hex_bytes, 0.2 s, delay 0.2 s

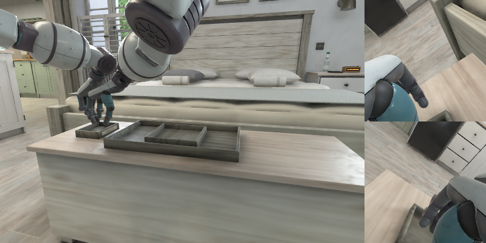R -329 208 829, -12 99 4, -95 -13 28, 30, tips 21 33 153, 30 83 155, 6 83 154. L -401 210 939, 11 99 -4, 96 -12 -26, 16, tips 22 -33 153, 23 -83 155, 9 -55 92. Camera 280, 0 25 97, 100 1 0

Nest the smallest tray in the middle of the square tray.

7FE7F97FF800800802BFB800800800800800800800800800803808801800800802DDF800800800800800800800800800
